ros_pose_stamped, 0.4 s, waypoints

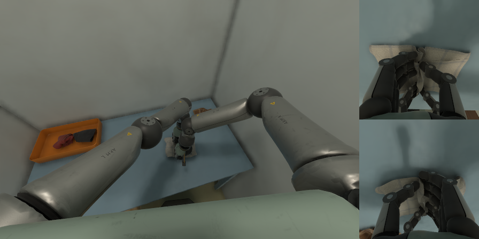R 440 -55 816, 8 7 -99, 5 100 7, 1, tips 0 -7 142, 23 9 144, 0 12 146, -23 10 145. L 538 -50 817, -7 7 -99, -6 -100 -6, 7, tips 0 9 142, 23 -12 145, 0 -16 146, -23 -10 145. Base. Head -6 53. Camera 129 -8 1589, 60 -6 -80, -10 -100 0
right_pose: {position: {x: 0.4396, y: -0.0546, z: 0.8163}, orientation: {x: 0.024, y: 0.998, z: 0.035, w: 0.040}}
right_gripper: {position: 0.0012}
right_thumb: {thumb_x: 0.0000, thumb_y: -0.0070, thumb_z: 0.1416}
right_index: {index_x: 0.0230, index_y: 0.0086, index_z: 0.1440}
right_middle: {middle_x: 0.0000, middle_y: 0.0118, middle_z: 0.1456}
right_ring: {ring_x: -0.0230, ring_y: 0.0102, ring_z: 0.1453}
left_pose: {position: {x: 0.5380, y: -0.0505, z: 0.8175}, orientation: {x: -0.998, y: 0.027, z: 0.038, w: 0.033}}
left_gripper: {position: 0.0074}
left_thumb: {thumb_x: 0.0000, thumb_y: 0.0093, thumb_z: 0.1422}
left_index: {index_x: 0.0230, index_y: -0.0121, index_z: 0.1445}
left_middle: {middle_x: 0.0000, middle_y: -0.0158, middle_z: 0.1462}
left_ring: {ring_x: -0.0230, ring_y: -0.0103, ring_z: 0.1449}
base: {forward: 0.0000, left: 0.0000, turn_left: 0.000}
head: {pan: -0.099, tilt: 0.919}

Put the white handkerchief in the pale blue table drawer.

right_pose: {position: {x: 0.4410, y: -0.0528, z: 0.8176}, orientation: {x: 0.006, y: 0.998, z: 0.035, w: 0.050}}
right_gripper: {position: 0.0000}
right_thumb: {thumb_x: 0.0000, thumb_y: -0.0030, thumb_z: 0.1406}
right_index: {index_x: 0.0230, index_y: 0.0072, index_z: 0.1447}
right_middle: {middle_x: 0.0000, middle_y: 0.0071, middle_z: 0.1443}
right_ring: {ring_x: -0.0230, ring_y: 0.0065, ring_z: 0.1443}
left_pose: {position: {x: 0.5307, y: -0.0522, z: 0.8146}, orientation: {x: -0.999, y: 0.019, z: 0.039, w: 0.024}}
left_gripper: {position: 0.0000}
left_thumb: {thumb_x: 0.0000, thumb_y: 0.0037, thumb_z: 0.1402}
left_index: {index_x: 0.0230, index_y: -0.0116, index_z: 0.1444}
left_middle: {middle_x: 0.0000, middle_y: -0.0087, middle_z: 0.1441}
left_ring: {ring_x: -0.0230, ring_y: -0.0088, ring_z: 0.1442}
base: {forward: 0.0001, left: 0.0000, turn_left: 0.000}
